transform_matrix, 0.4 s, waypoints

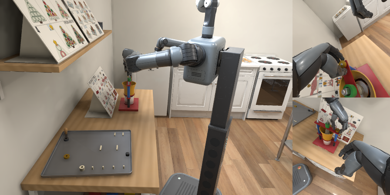R 514 -255 273, -32 13 -94, 83 51 -21, 40, tips 17 18 124, 26 75 125, 6 75 124, -15 75 121. L 634 -74 228, 0 1 -100, -58 81 1, 28, tips 17 -24 124, 25 -68 125, 6 -68 125, -14 -43 57. Base. Camera -257 1271 739, 44 -81 -40, -87 -49 3
right matrix: -0.452 0.833 -0.319 0.514 0.850 0.511 0.131 -0.255 0.272 -0.212 -0.939 0.273; gripper: 0.040; thumb: 0.017 0.018 0.124; index: 0.026 0.075 0.125; middle: 0.006 0.075 0.124; ring: -0.015 0.075 0.121
left matrix: -0.814 -0.580 -0.004 0.634 -0.580 0.814 0.005 -0.074 0.000 0.006 -1.000 0.228; gripper: 0.028; thumb: 0.017 -0.024 0.124; index: 0.025 -0.068 0.125; middle: 0.006 -0.068 0.125; ring: -0.014 -0.043 0.057
base: 0.000 0.000 0.000

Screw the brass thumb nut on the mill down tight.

right matrix: -0.452 0.833 -0.319 0.514 0.850 0.511 0.130 -0.256 0.271 -0.212 -0.939 0.273; middle: 0.006 0.074 0.124; ring: -0.015 0.076 0.121
left matrix: -0.178 -0.984 0.004 0.635 -0.984 0.178 0.005 -0.075 -0.006 -0.003 -1.000 0.228; index: 0.025 -0.069 0.125; middle: 0.006 -0.069 0.125; ring: -0.014 -0.042 0.062
